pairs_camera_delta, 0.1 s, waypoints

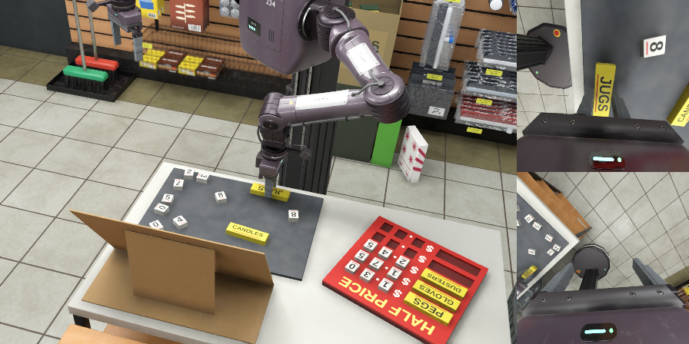R -371 -352 1635, -5 78 62, -63 -50 59, 110. L 34 48 1637, -5 78 62, -29 58 -76, 31. Base. Camera 1084, 5 -78 -62

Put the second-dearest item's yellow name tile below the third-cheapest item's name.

R: position x=+1 y=+0 z=+0 rotation rx=-0.1 ry=+0.0 rz=+0.0 | L: position x=+12 y=-15 z=-22 rotation rx=-0.2 ry=+0.3 rz=-0.4 grip=-10 | base forward=+0 left=+0 turn_left=+0.0
